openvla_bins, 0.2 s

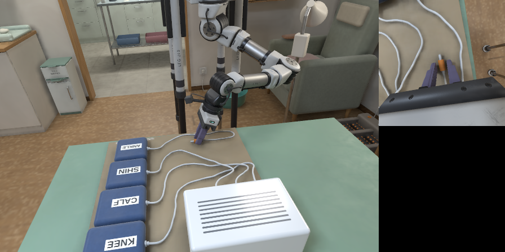R 33 46 897, -33 83 45, -13 -51 85, 25. Base. Camera 574, -6 -82 -57

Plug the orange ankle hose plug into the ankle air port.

128 128 128 128 128 128 0 128 128 128
